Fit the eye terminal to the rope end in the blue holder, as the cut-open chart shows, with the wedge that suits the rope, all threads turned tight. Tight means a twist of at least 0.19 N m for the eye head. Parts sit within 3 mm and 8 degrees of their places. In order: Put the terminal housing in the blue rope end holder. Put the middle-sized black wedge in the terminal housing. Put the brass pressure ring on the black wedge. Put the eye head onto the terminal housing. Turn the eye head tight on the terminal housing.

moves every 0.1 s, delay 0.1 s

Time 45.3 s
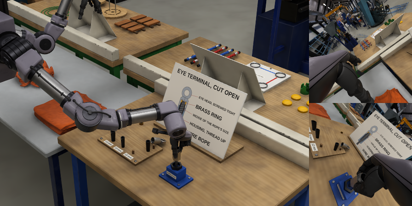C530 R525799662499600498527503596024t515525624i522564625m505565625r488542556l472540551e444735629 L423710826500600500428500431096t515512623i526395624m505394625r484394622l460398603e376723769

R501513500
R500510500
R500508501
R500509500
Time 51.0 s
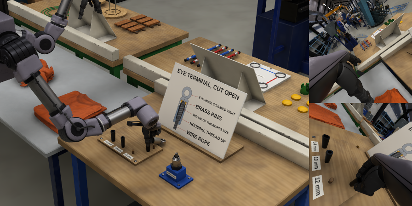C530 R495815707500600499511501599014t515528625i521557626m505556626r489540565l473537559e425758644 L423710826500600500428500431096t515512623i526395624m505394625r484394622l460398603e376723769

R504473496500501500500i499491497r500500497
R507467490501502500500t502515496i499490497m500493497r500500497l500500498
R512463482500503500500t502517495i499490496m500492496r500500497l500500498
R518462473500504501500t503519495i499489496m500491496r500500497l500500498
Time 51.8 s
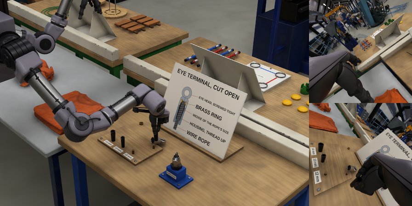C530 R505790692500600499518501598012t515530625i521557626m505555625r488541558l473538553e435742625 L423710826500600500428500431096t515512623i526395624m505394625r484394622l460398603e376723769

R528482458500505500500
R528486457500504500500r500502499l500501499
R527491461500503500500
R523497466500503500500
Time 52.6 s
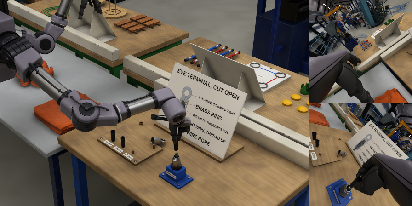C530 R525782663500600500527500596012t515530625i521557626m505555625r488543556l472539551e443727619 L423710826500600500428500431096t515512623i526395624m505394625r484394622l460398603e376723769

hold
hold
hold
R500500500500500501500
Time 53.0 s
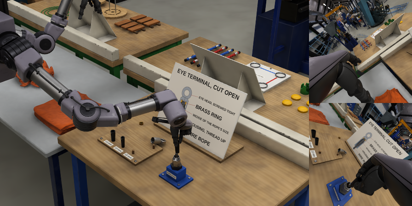C530 R526784662500600500528500596012t515530625i521557626m505555625r488543556l472539551e444727620 L423710826500600500428500431096t515512623i526395624m505394625r484394622l460398603e376723769

R500500501501500502500
R501501501501500503500
R501501501501500503500
R500502501
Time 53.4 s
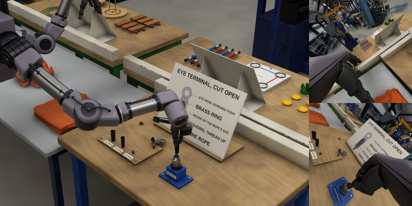C530 R526784662497600501528500596012t515530625i521557626m505555625r488543556l472539551e444728622 L423710826500600500428500431096t515512623i526395624m505394625r484394622l460398603e376723769

R500504500501500501500
R500507500
R501508501
R500511501
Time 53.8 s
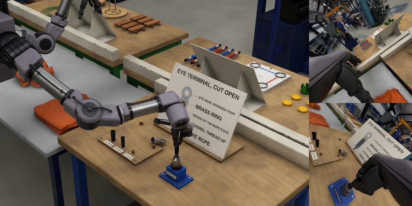C530 R526786662495600502528500596012t515530625i521557626m505555625r488543556l472539551e445729624 L423710826500600500428500431096t515512623i526395624m505394625r484394622l460398603e376723769

R500514500
R500516499
R500517500
R500515500
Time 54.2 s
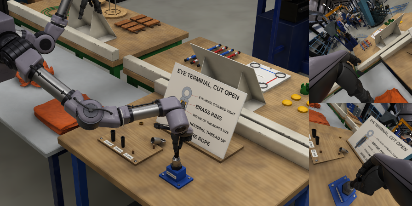C530 R526792662495600502528500596012t515530625i521557626m505555625r488543556l472539551e445731628 L423710826500600500428500431096t515512623i526395624m505394625r484394622l460398603e376723769

R500513500
R501510500
R500510500
R500509500
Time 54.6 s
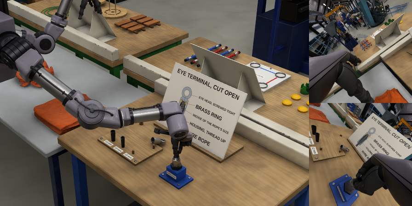C530 R526797662495600502528500596012t515530625i521557626m505555625r488543556l472539551e446733631 L423710826500600500428500431096t515512623i526395624m505394625r484394622l460398603e376723769

R500507500
hold
hold
Rt501519494m500494497l500501499
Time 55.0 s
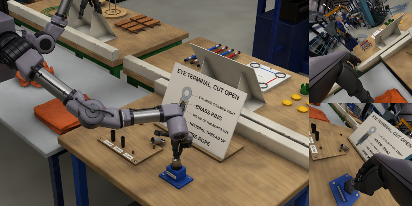C530 R526799662495600502528499596012t515529625i521557626m505555625r488543556l472539551e446734633 L423710826500600500428500431096t515512623i526395624m505394625r484394622l460398603e376723769

hold
Rt501514496i499491497m500495498
R500501500t501505499i500497499m500498500l500500501
R500499500t501500500i500501500m500500501l500499501
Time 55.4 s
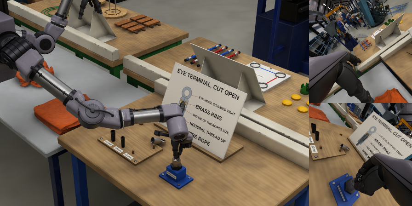C530 R526799662495600502528499596012t515529625i521557626m505555624r488543556l472540551e446734633 L423710826500600500428500431096t515512623i526395624m505394625r484394622l460398603e376723769

R500494500t500499500m500501500
R500489500i500501500
R500485500i500501500m500501499
R500485500t500498500i500503500m500503500
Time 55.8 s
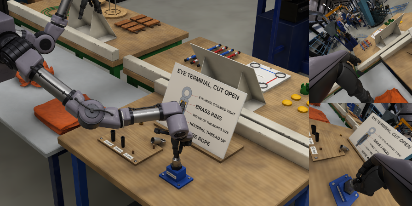C530 R526796662495600502528500596016t515527625i521559626m505556625r488543556l472539552e446733631 L423710826500600500428500431096t515512623i526395624m505394625r484394622l460398603e376723769

Rt500494499i501508499m500510500r500499503l500499502
R500497500t500493499i501511499m500512500r500497506l500499504
Rt500496500i501508500r500497507l500498505
Rt500501500r500498506l500499505
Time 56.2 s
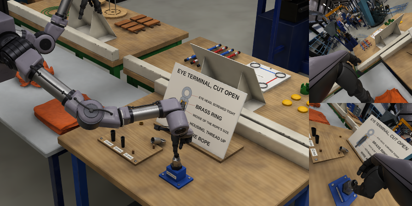C530 R526793663495600502528500596032t515521624i522568625m505567625r488541560l473538554e445732629 L423710826500600500428500431096t515512623i526395624m505394625r484394622l460398603e376723769

Rm500501501r500500504
Rt500498501i500505501m500497498
Rt500486502i502516502m500484487
Rt500474501i502524501m500477470r500500501l500500501
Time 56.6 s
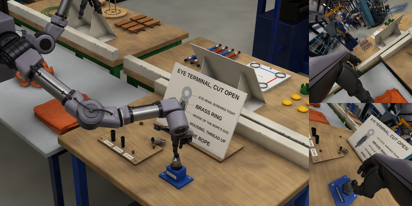C530 R526793662495600502528500596035t515520625i523573626m505567623r489540565l473537558e445732629 L423710826500600500428500431096t515512623i526395624m505394625r484394622l460398603e376723769

Rt501474499i503528498m500481461
Rt500480497m500492467
Rm500497484
Rm500498493
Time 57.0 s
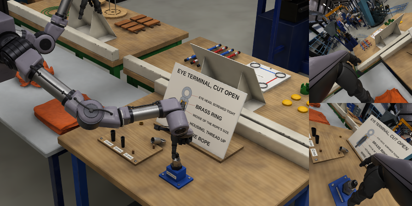C530 R526793663495600502528500596068t515491624i526603625m505544580r489540566l473537559e445732629 L423710826500600500428500431096t515512623i526395624m505394625r484394622l460398603e376723769

Rm500500496
hold
R499500503t500507501i499494501
R496500510t500511501i499491501
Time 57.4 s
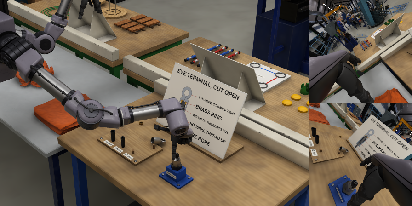C530 R526793663495600502528500596070t515489623i526604625m505544574r489540566l473537559e445732629 L423710826500600500428500431096t515512623i526395624m505394625r484394622l460398603e376723769

R493501519500501500500t500513501i499489501
R489502527500502500500t500511497i499490498
R486503536500502500500t500511491i499490493
R484503544500503499500t500510487i499490489
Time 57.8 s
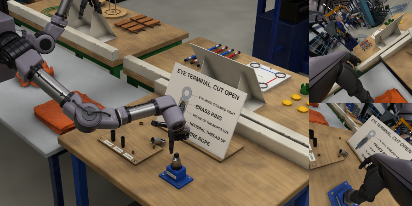C530 R522793671495600502529500596047t515505623i524589625m505544574r489540566l473537559e443735628 L423710826500600500428500431096t515512623i526395624m505394625r484394622l460398603e376723769

R482504549500504499500t500510487i499491486
R481505550500504499500t500509493i499491491
R481506550500504500500t500508497i499491496
R481506551500505500500t500503499i499496499
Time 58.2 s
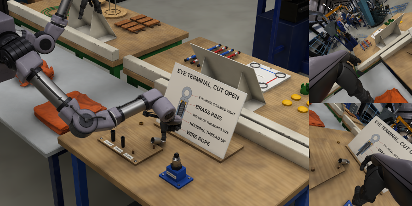C530 R515795692496600501534500594027t515518609i524576610m505544574r489540566l473537559e438744632 L423710826500600500428500431096t515512623i526395624m505394625r484394622l460398603e376723769

R482507550500505499500t500504499i499496499
R482508550500505499500
R482509551499505499500t500499500i500499500
R482510550499505499500t500499500
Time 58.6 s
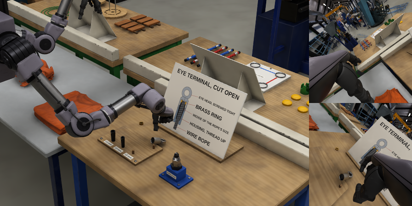C530 R507798713497600502541500591020t515522608i523571609m505544574r489540566l473537559e431755647 L423710826500600500428500431096t515512623i526395624m505394625r484394622l460398603e376723769

R481511551500505499500t501503499i500496499m500500499r500500499l500500499
R481513549500505499500t500501500i500499500m500499500r500500501l500500501
R481514549499505499500t500501500i500499500r500500501l500500501
R481517549499505499500i500502501
